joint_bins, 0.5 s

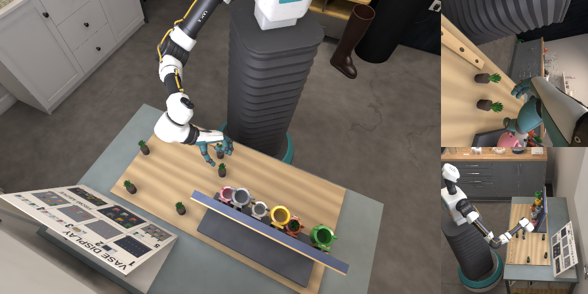R joints 10 47 94 95 -88 -122, 436 -334 131, 52 27 -81, -46 89 0, 52, tips 15 14 124, 24 81 125, 7 81 125, -10 40 66, -21 39 59. Torso joints 443. Base. Camera 843 -423 914, -49 11 -86, 23 97 -1

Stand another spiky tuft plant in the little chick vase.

127 131 122 132 118 116 140 128 128 128 128 128 128 128 128 128 128 128 128 128 128 128 128 128 128 128
